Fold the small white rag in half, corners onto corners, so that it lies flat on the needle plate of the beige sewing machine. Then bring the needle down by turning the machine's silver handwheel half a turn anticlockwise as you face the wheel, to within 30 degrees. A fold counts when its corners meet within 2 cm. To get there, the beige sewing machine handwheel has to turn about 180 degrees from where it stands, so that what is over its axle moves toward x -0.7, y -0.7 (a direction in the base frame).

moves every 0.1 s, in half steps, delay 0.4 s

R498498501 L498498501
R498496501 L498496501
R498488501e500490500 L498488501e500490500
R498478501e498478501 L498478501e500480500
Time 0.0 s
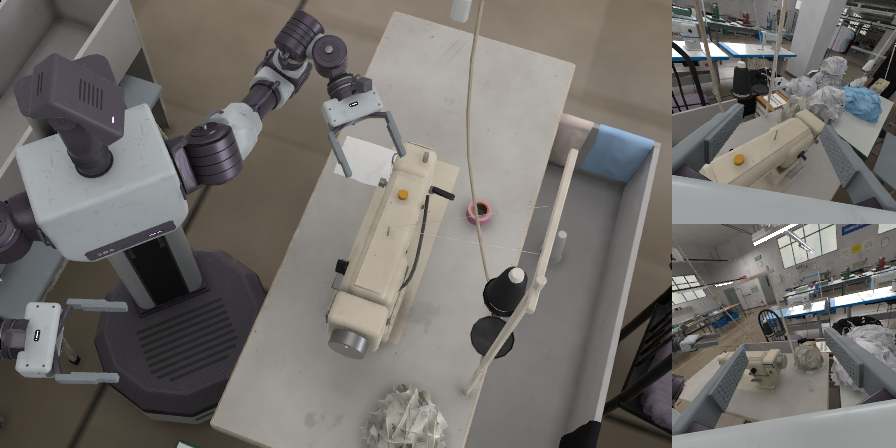C564 R419789339600507500500503400104e297817327 L524816437538529412408502461104e476848519

R497466502e498468501 L498466501e499468498
R497458502e500460500 L497458502e500460500
R500450503e503452498 L497450502e501452502
R498448501e503452498 L498448501e502450503
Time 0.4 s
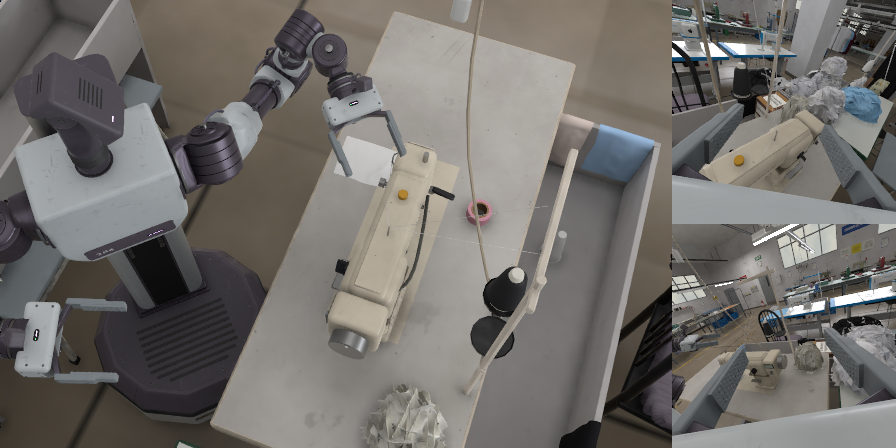C564 R419787339600507500500503400104e297815327 L524814437538529412408502461104e476846519

R498452501e502456499 L500452500e503454500
R498454501e500458500 L498454501e500456500
R498454501e500456500 L497454502e500456500
R497456502e498458501 L497456502e500458500
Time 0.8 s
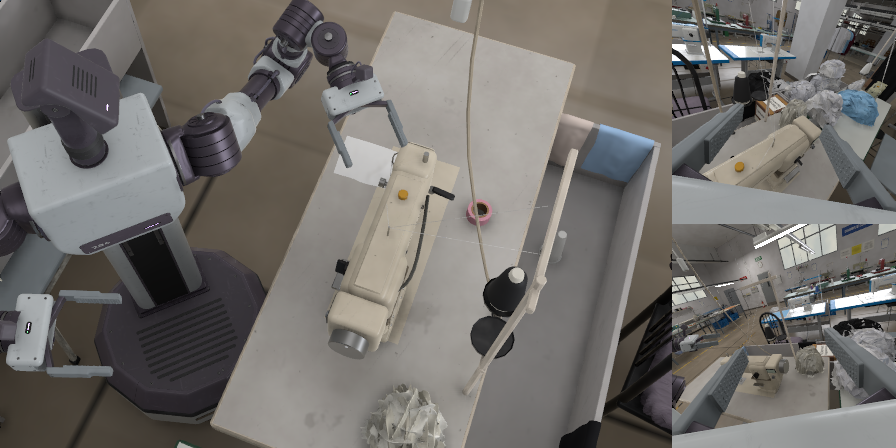C564 R419777339600507500500503400104e297805327 L524804437538529412408502461104e476836519

R497458502e500458500 L498456501e500460500
R498458501e500458500 L498458501e499460498
R498454501e500454500 L498454501e500454500
R498456501e498456501 L498456501e500456500
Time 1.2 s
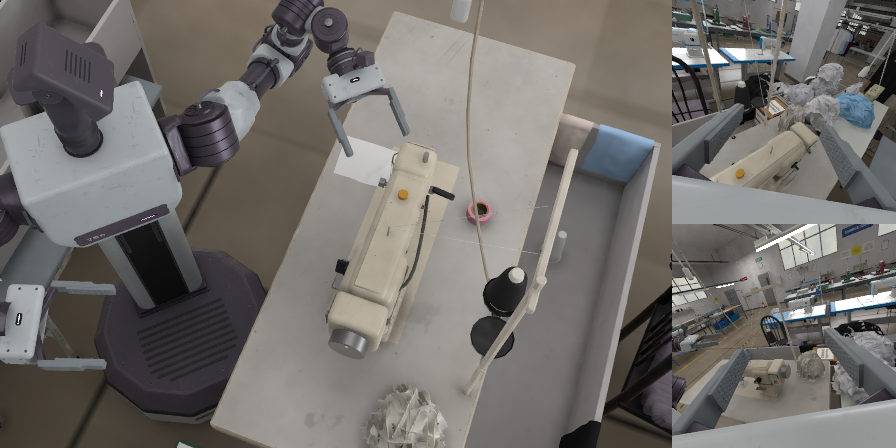C564 R419768339600507500500503400104e297796327 L524795437538529412408502461104e476827519

R497456502e500458500 L498454501e500456500
R497454502e500456500 L500454503e500458500
R498456501e500456500 L498456501e500458500
R498456501e500458500 L497458502e500460500
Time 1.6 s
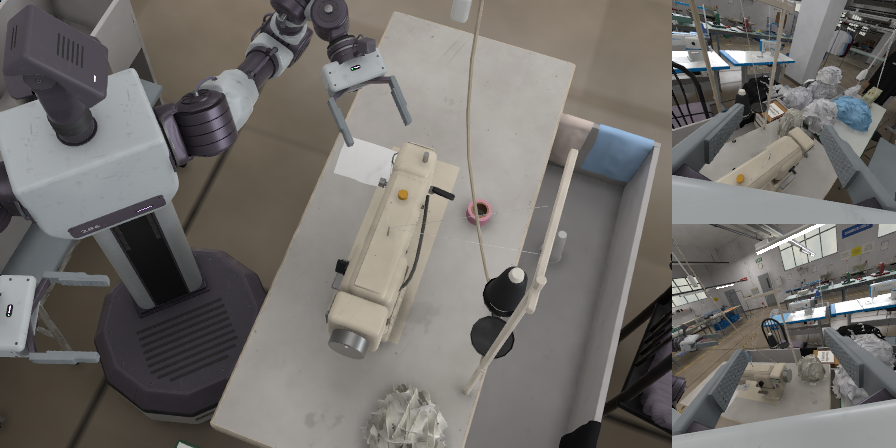C564 R419759339600507500500503400104e297787327 L524786437538529412408502461104e477817519

R498458501e500460500 L497458502e500460500
R497460502e500462500 L498460501e497462500
R497458502e498458501 L498458501e497458500
R500454503e500454500 L498454501e500456500
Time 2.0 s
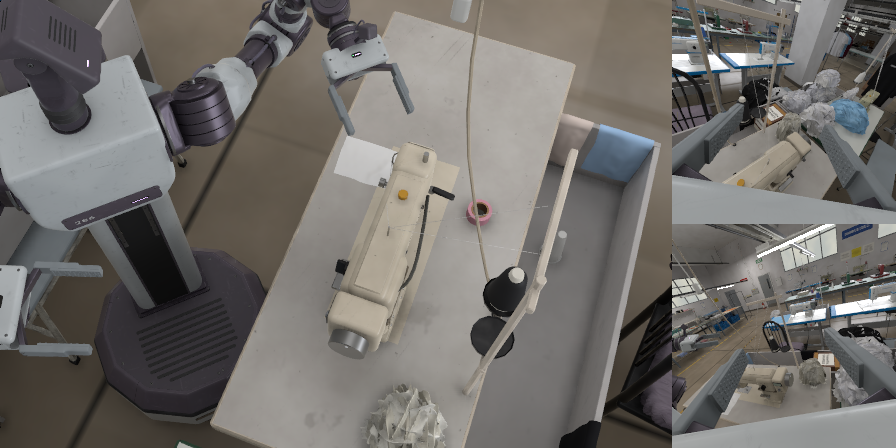C564 R419750339600507500500503400104e297778327 L524776437538529412408502461104e477808519

R498456501e500456500 L497456502e500458500
R498462501e498462501 L498462501e499464498
R497474502e495470504 L498472501e495474496
R497486502e497484502 L498484501
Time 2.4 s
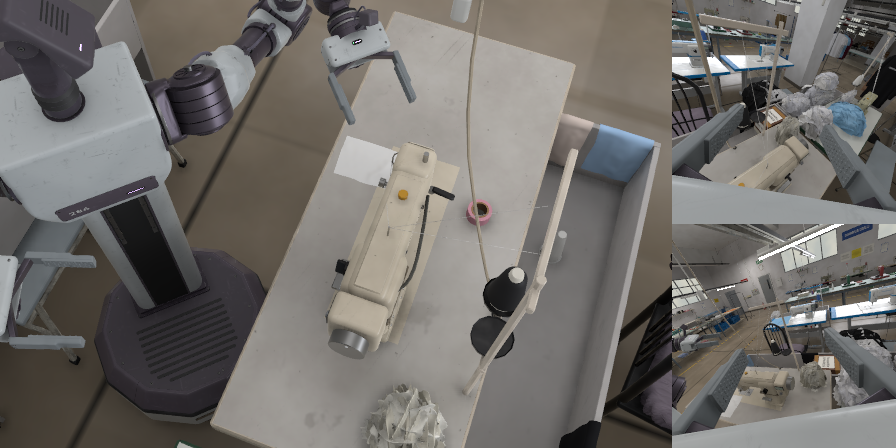C564 R419741339600507500500503400104e297769327 L524768437538529412408502461104e476800519

Re498494501
hold
hold
hold
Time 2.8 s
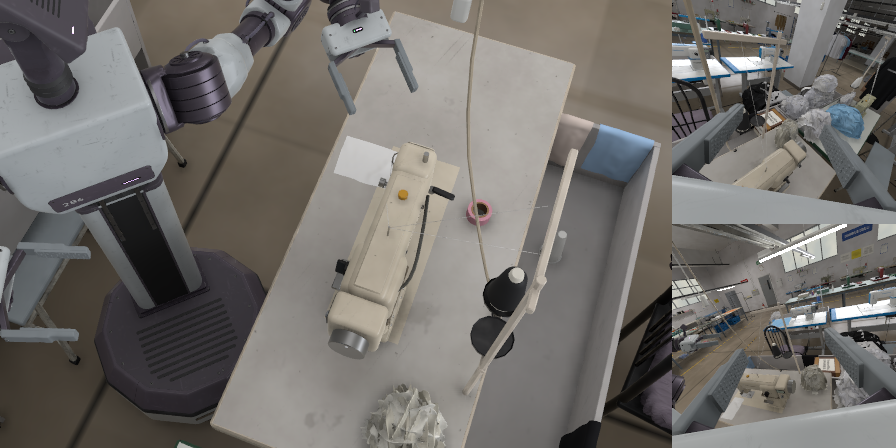C564 R419735339600507500500503400104e296763327 L524762437538529412408502461104e476794519

hold
L502510506509496506500e485476516
L504522509518492511500e474444532
L506534511525490517500e468420538
R497498502 L508538511529486519500e481412531
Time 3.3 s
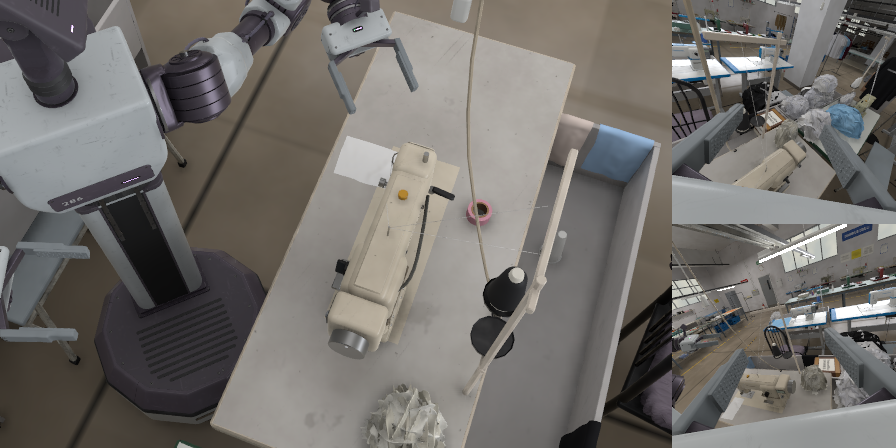C564 R419735339600507500500503400104e296763327 L524762437538529412408502461104e476794519

L509544513530484520500e488410524
L511546514530484520500e489406518
L509548516530484520500
L506548518530482520500e505410504
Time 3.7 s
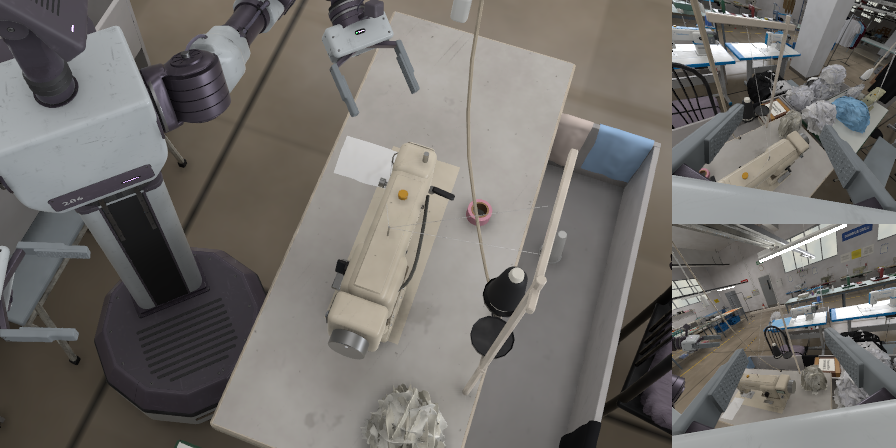C564 R419735340600507500500503400104e296763327 L526767438539544420410500456104e471779525

L506548518530482517500e508406494
L504550519530480517500e514410489
L503552520530480517500e520410483
L501552522529480519500e527416475
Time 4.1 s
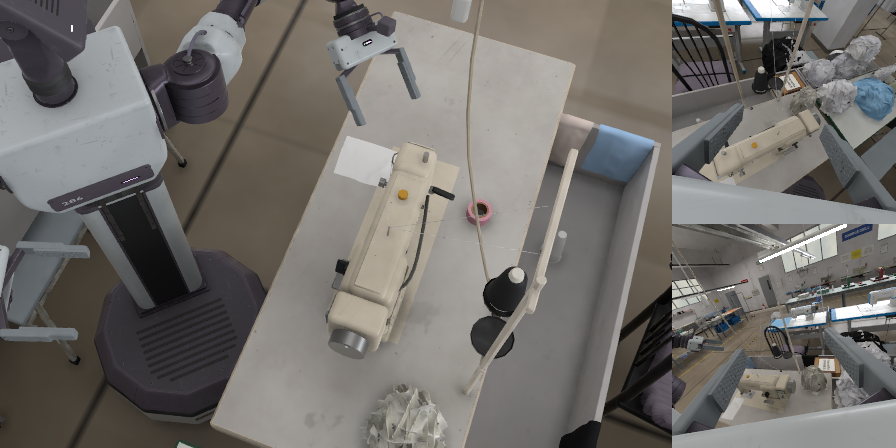C564 R419735339600507500500503400104e296763327 L528777441540566436416497445104e471761527

L499554523529478516500e533420468
L498556524529478516500e537422463
L497560527529476516500e542424456
L494562529528476514500e545428447
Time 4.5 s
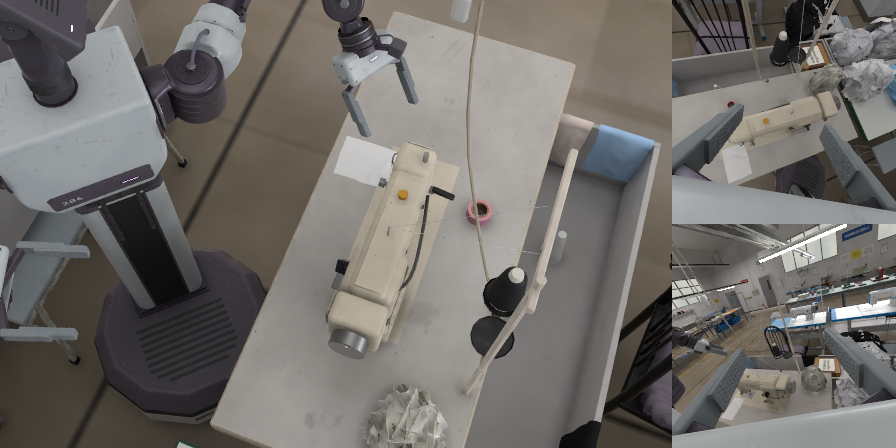C564 R419735339600507500500503400104e296763327 L529788445537583458425500434104e475742524

L493564530527474513500e552442442
L491568532526474511500e560450433
L488574534524472509500e568466430
L484580536524470509500e574480425
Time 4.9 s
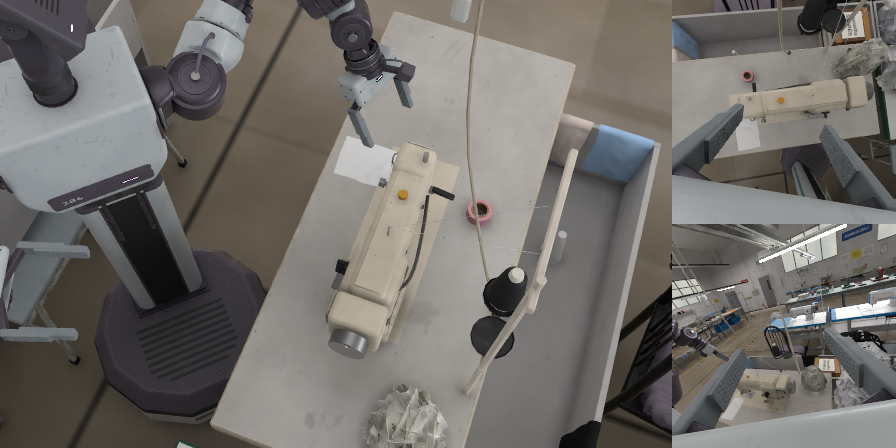C564 R419735339600507500500503400104e296763327 L529801450531593482437507422104e484726515

L481584539523468508500e579506432
L478590541519466506500e579528435
L473596545516464501500e572548447
L470598547512464499500e562562459
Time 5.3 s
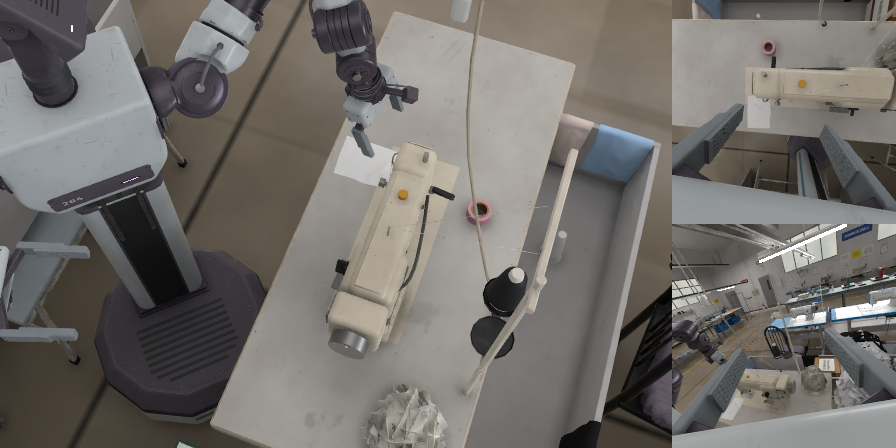C564 R419735339600507500500503400104e296763327 L527816456524597506453517414104e497719501

L467598547506462495500
L467596547502462493500
L466592545497464490500
L466590542492464489500
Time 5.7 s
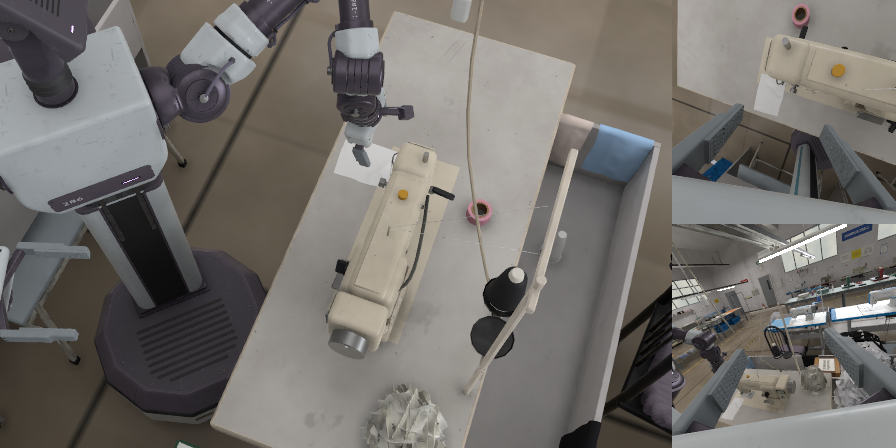C564 R419735339600507500500503400104e296763327 L522836464517596524475528407104e512728490

L468582541489464488500
L471574539485466486500
L472566536482468486500
L475558533481468484497
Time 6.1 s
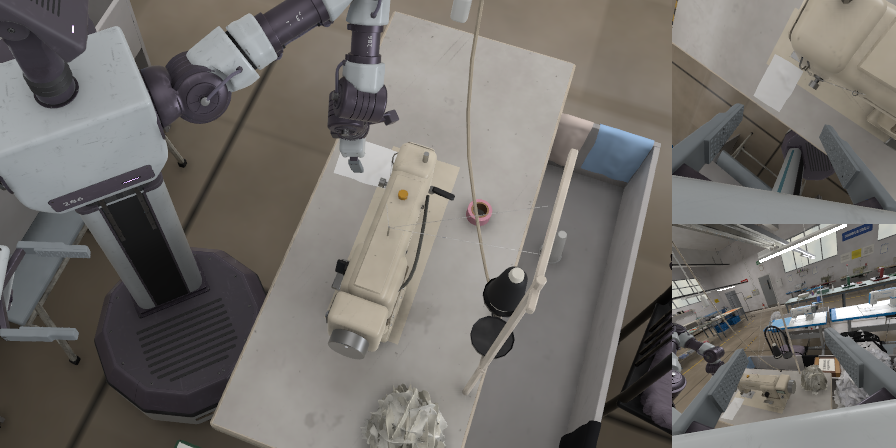C564 R419735340600507500500503400104e296763327 L516857474515595529502529404104e519740486

L478552531479470485500
L480550530478470484500
L483542527475472483500
L485538526475472483500
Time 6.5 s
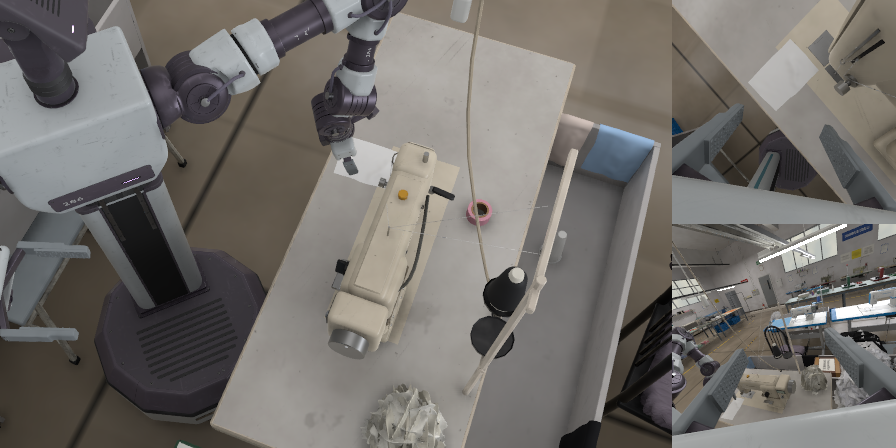C564 R419735340600507500500503400104e296763327 L510872481518596523528517406104e521748486

L489532526475474483500
L491532524474474482500e501602487
L492528523473474483500
L489526526471472481500
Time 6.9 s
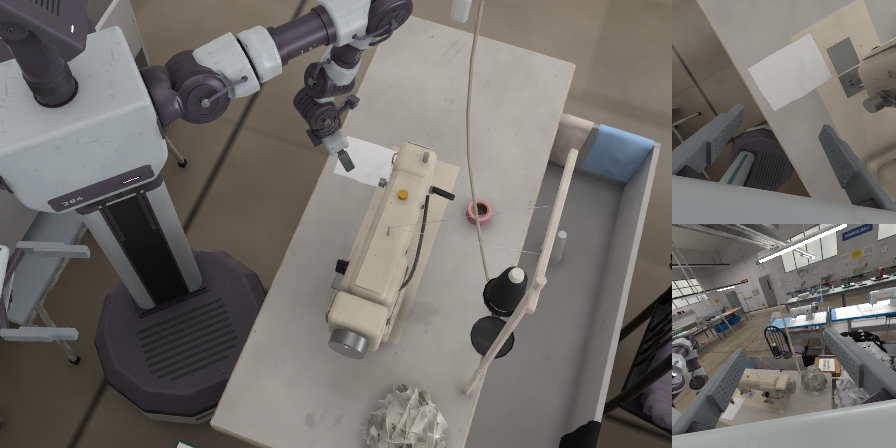C564 R419735339600507500500503400104e296763327 L506883488525596513549499413101e523760484

L492522523470474480500e459590532
L495516521471476481500e454570542
L495512521473478483500e450552550
L497510512475482483500e449532555
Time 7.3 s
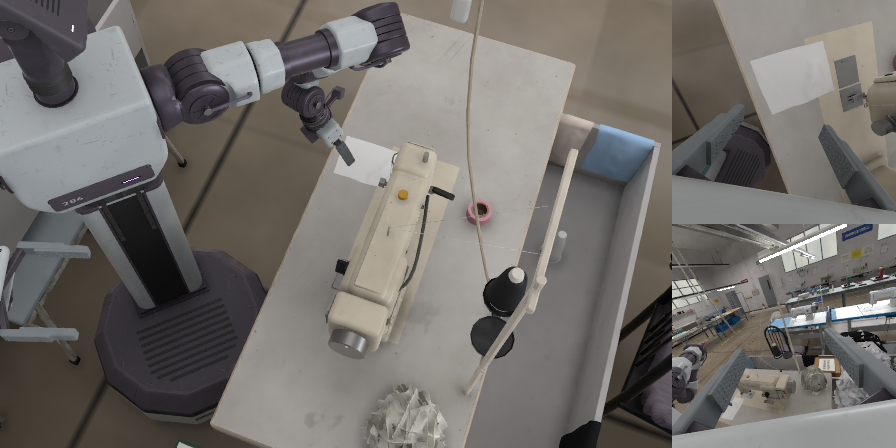C564 R419735339600507500500503400104e296763327 L505889493534594502563478426101e521781483

L499506513478482484500e442508570
L502502516475480483500e432500577
L504500522474480482500e424500576
L505498524473480480500e418504570
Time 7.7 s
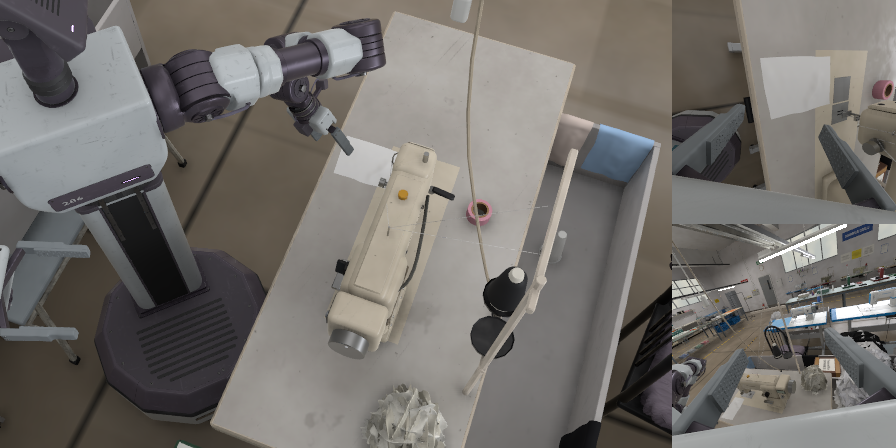C564 R419735340600507500500503400104e296763327 L504892497546588490570457443101e511791493

L505496521473482480500e419506562
L505492516475486483500e430508547
L504494512483490487500e450506530
L502496506492494493500e475502513
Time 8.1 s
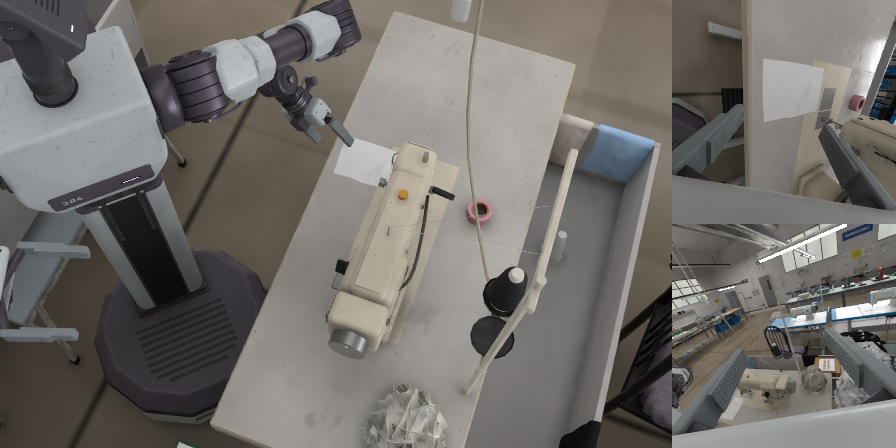C564 R419735339600507500500503400104e296763327 L505893501558579483570440462101e496791508

hold
hold
hold
L500526500499500498500e478512507
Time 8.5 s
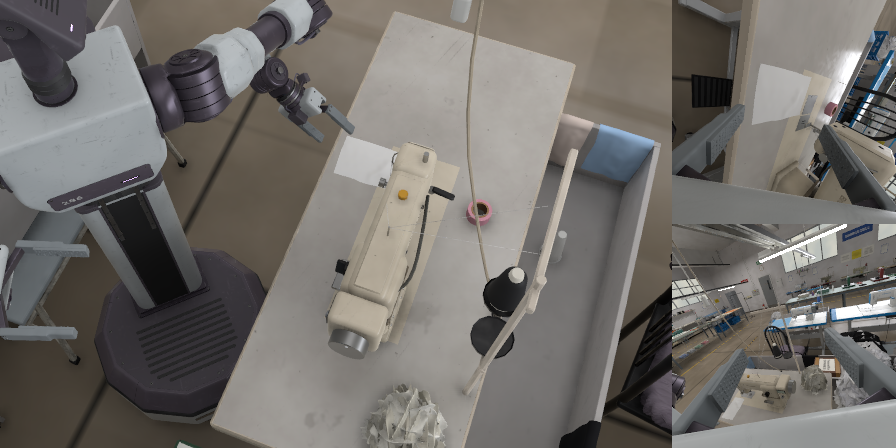C564 R419735340600507500500503400104e297763327 L506892504568570478566428478101e485793515

L501550502498500497500e459530508
L501562502499500496500
L501562502499502496500
L503566500499502496500
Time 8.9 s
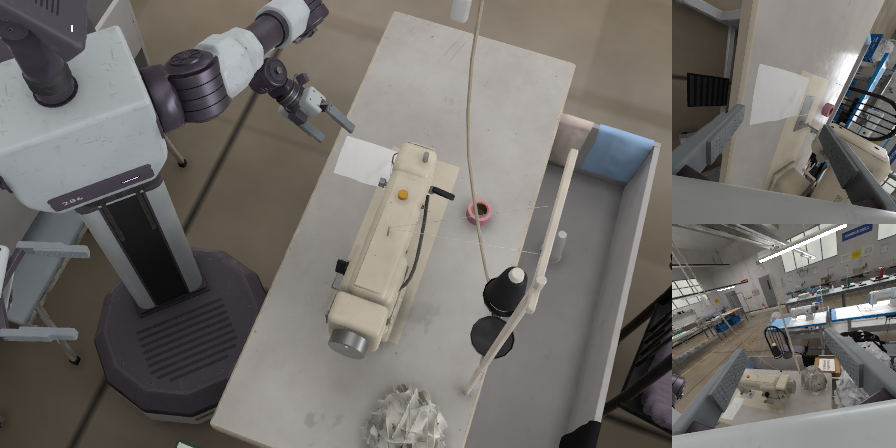C564 R419735339600507500500503400104e297763327 L506892504569569478566428478101e483793515

L504566499498500494503
L504564499498500494500
L504558499499500496500
L504544499499500496500
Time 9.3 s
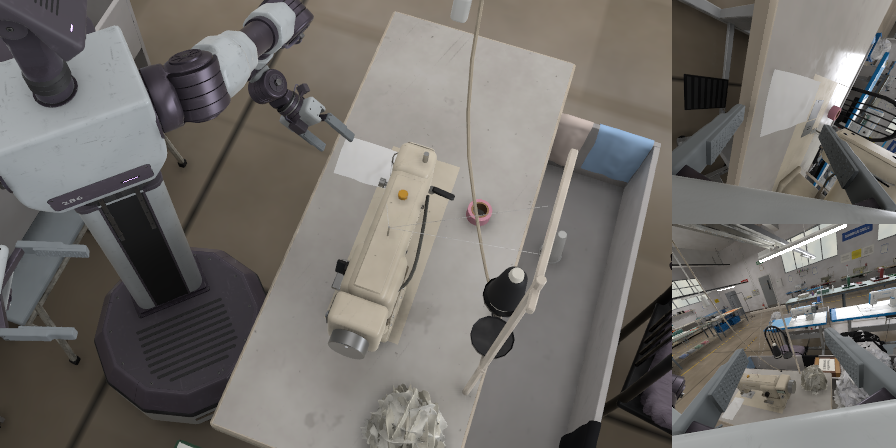C564 R419735340600507500500503400104e297763327 L507905504571567477563426479101e473804514

L504534499
L503530500499500498500
L500526500
L488518507
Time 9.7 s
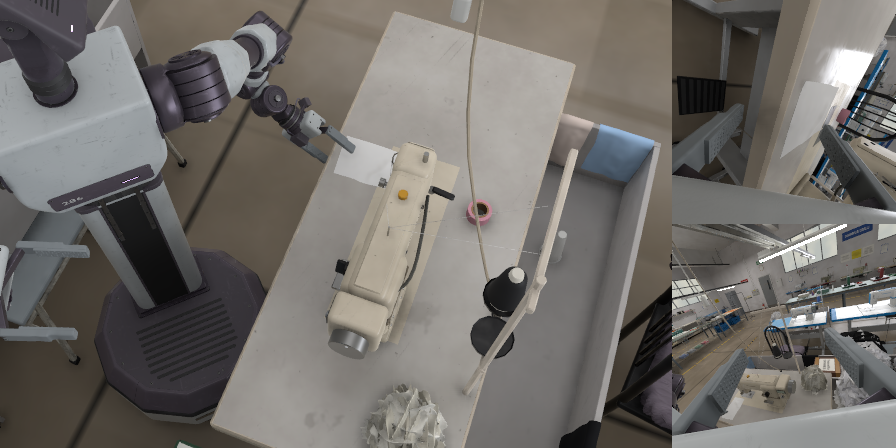C564 R419735340600507500500503400104e297763327 L508918504573563475560423480104e462817509

L476508511502500499500
L467508512
L463508514
L463508517
